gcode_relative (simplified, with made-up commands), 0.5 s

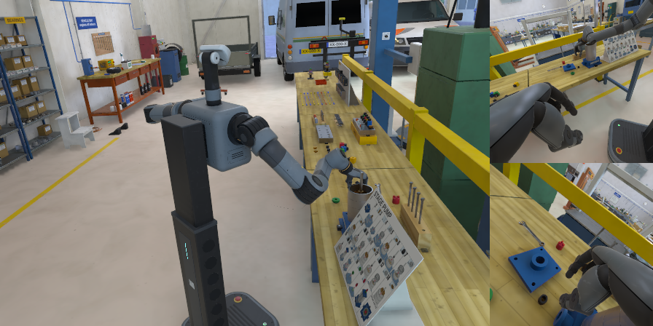R 582 -326 137, 10 5 -99, 84 -54 5, 17, tips 17 23 124, 26 69 125, 6 44 75, -13 40 67. L 334 380 283, -33 -27 -91, -65 76 0, 15, tips 17 -24 124, 25 -69 125, 6 -44 75, -13 -40 67. Base. Camera -718 -1245 933, 54 75 -38, 79 -61 -7

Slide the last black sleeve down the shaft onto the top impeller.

T1 G91 G1 X0.1 Y0.4 Z-58.5 A-3.3 B3.5 C-8.5 S17.1
T2 G91 G1 X0.0 Y0.0 Z0.0 A0.0 B0.0 C0.0 S15.7
